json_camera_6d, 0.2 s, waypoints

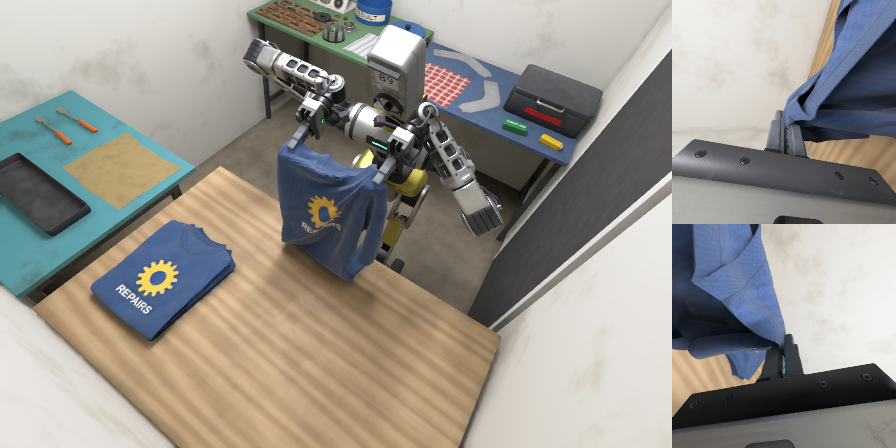R -114 -204 947, -53 82 -23, -10 -33 -94, 5. L 100 -101 845, -57 79 -22, 12 34 93, 3. Base. Camera 1841, 8 -59 -80
{"right": {"position": [-0.114, -0.204, 0.947], "rotation": [0.844, 0.471, -0.257, -0.102, -0.329, -0.939], "gripper": 0.005}, "left": {"position": [0.100, -0.101, 0.845], "rotation": [-0.814, -0.503, 0.290, 0.119, 0.345, 0.931], "gripper": 0.003}, "base": [0.000, 0.000, 0.000]}

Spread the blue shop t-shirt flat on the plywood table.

{"right": {"position": [-0.098, -0.198, 0.944], "rotation": [0.866, 0.440, -0.236, -0.089, -0.328, -0.940], "gripper": 0.006}, "left": {"position": [0.122, -0.102, 0.847], "rotation": [-0.839, -0.474, 0.267, 0.107, 0.338, 0.935], "gripper": 0.000}, "base": [0.009, 0.000, -0.031]}
